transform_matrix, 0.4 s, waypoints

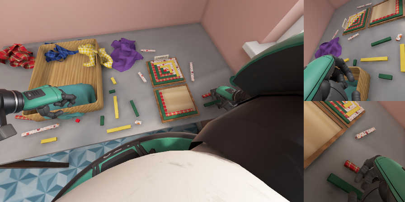R 187 -467 20, -3 0 -100, 99 -16 -3, 9, tips 18 30 107, 18 65 108, 6 43 74, -10 40 66, -22 39 59. L 377 153 173, 1 0 -100, -37 93 -1, 9, tips 17 -30 106, 17 -65 108, 7 -44 74, -10 -40 66, -22 -39 59. Base. Head -27 61. Camera 73 -30 603, 40 -23 -89, -46 -89 2
right matrix: 0.165 0.986 -0.026 0.187 0.986 -0.165 0.000 -0.467 -0.004 -0.025 -1.000 0.020; gripper: 0.009; thumb: 0.018 0.030 0.107; index: 0.018 0.065 0.108; middle: 0.006 0.043 0.074; ring: -0.010 0.040 0.066; little: -0.022 0.039 0.059
left matrix: -0.929 -0.369 0.013 0.377 -0.369 0.929 -0.004 0.153 -0.010 -0.009 -1.000 0.173; gripper: 0.009; thumb: 0.017 -0.030 0.106; index: 0.017 -0.065 0.108; middle: 0.007 -0.044 0.074; ring: -0.010 -0.040 0.066; little: -0.022 -0.039 0.059
base: 0.000 0.000 0.000
head: -0.478 1.058

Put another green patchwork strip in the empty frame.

right matrix: 0.156 0.987 -0.030 0.189 0.988 -0.156 0.012 -0.468 0.007 -0.032 -0.999 0.005; gripper: 0.010; thumb: 0.017 0.031 0.107; index: 0.017 0.063 0.108; middle: 0.006 0.044 0.075; little: -0.022 0.039 0.060
left matrix: -0.930 -0.368 0.012 0.378 -0.368 0.930 -0.001 0.153 -0.011 -0.005 -1.000 0.173; thumb: 0.017 -0.029 0.107; index: 0.018 -0.064 0.108; middle: 0.007 -0.043 0.074; little: -0.021 -0.039 0.059
